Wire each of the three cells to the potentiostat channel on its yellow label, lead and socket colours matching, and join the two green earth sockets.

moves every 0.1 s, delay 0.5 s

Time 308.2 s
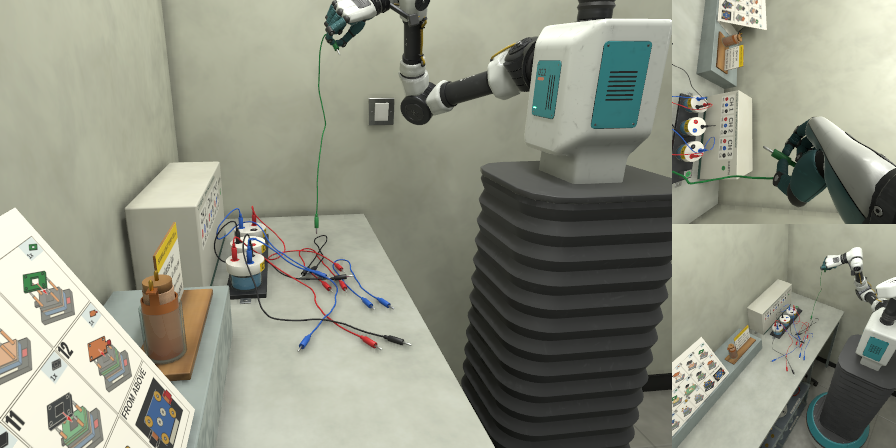C519 R490491569438575521447480417000t519536606i519556608m506545563r490543556l478542551e554528605

hold
hold
hold
hold
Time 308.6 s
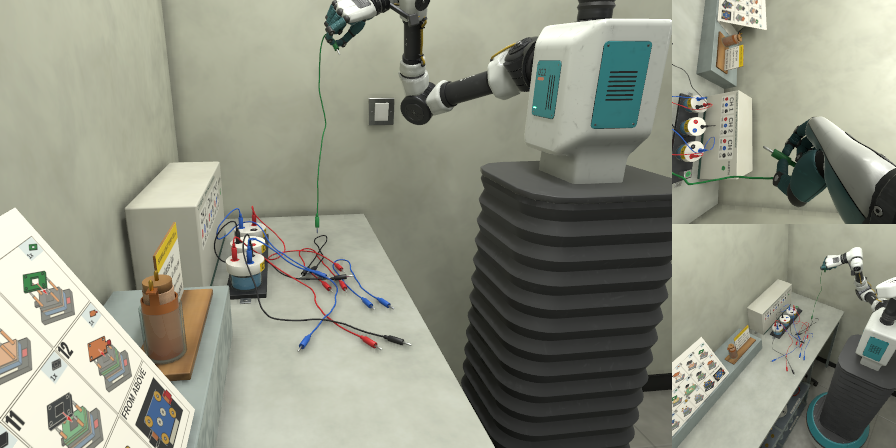C519 R490491569438575521447480417000t519537606i519556608m506545563r490543556l478542551e554528605

hold
hold
hold
hold
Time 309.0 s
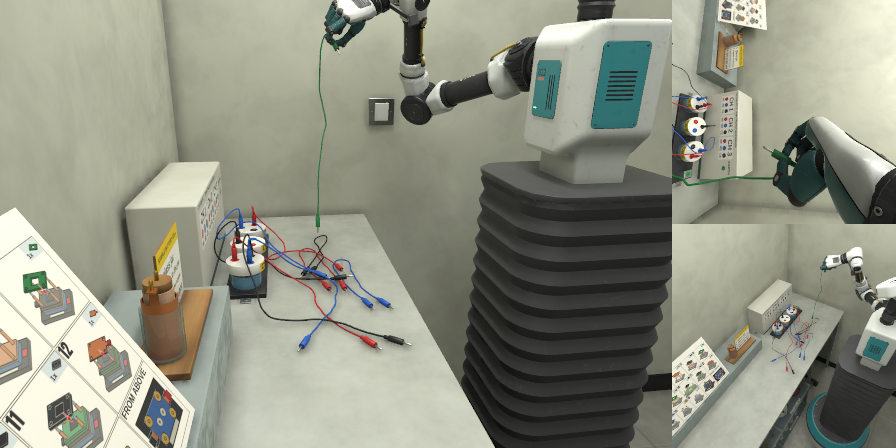C519 R490491569438575521447480417000t519537606i519556608m506545563r490543556l478542551e554528605

hold
hold
hold
hold
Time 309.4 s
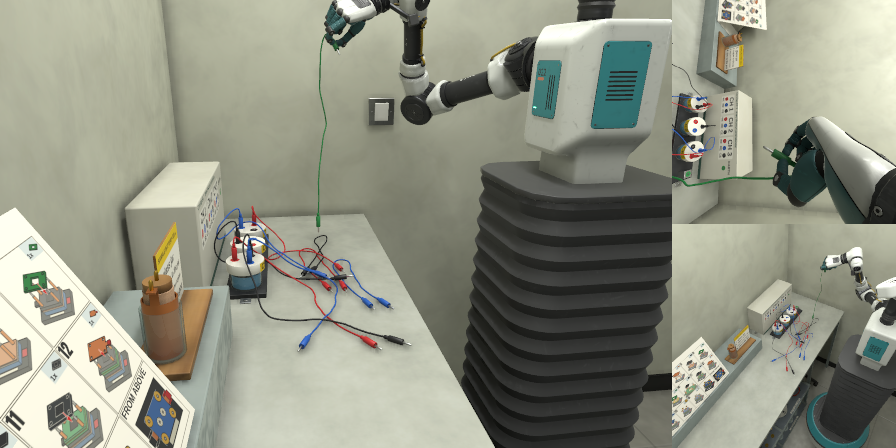C519 R490491569438575521447480417000t519537606i519556608m506545563r490543556l478542551e554528605

hold
hold
hold
hold
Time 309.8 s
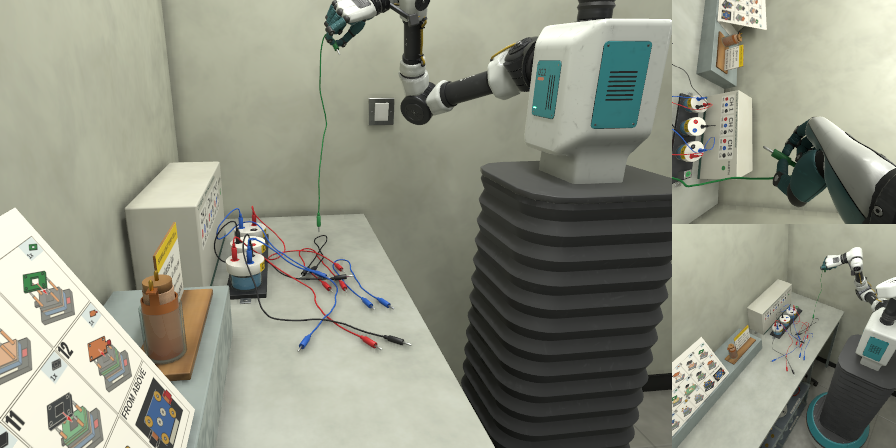C519 R490491569438575521447480417000t519537606i519556608m506545563r490543556l478542551e554528605

hold
hold
hold
hold
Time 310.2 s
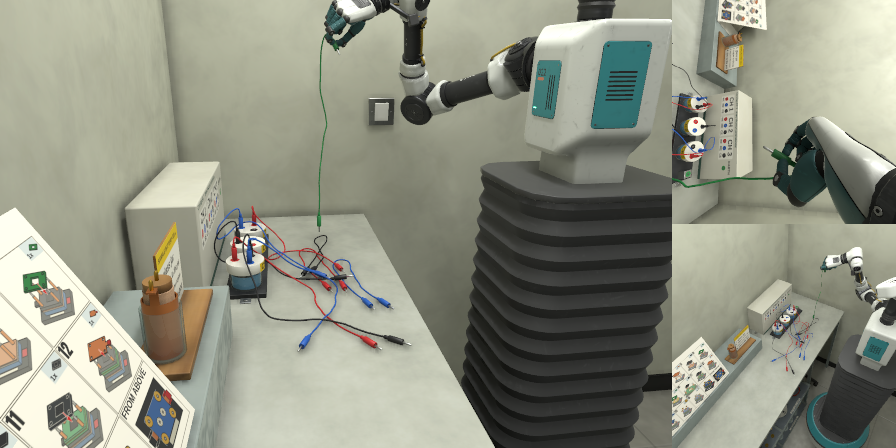C519 R490491569438575521447480417000t519537606i519556608m506545563r490543556l478542551e554528605

hold
hold
hold
hold
